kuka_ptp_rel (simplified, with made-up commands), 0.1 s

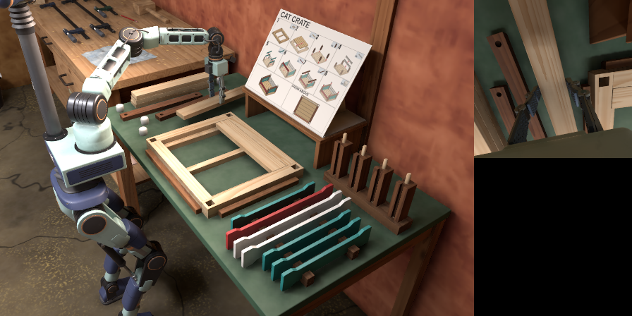R joints 134 -70 106 67 66 84 -23, 638 151 80, 1 1 -100, 11 -99 -1, 63. Torso joints 364. Base. Camera -249 -1382 1001, 44 68 -58, 84 -54 0

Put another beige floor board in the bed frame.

PTP_REL {A1 -2.16, A2 2.91, A3 -1.14, A4 5.61, A5 -2.13, A6 -0.81, A7 -8.25}
GRIP(53.1)
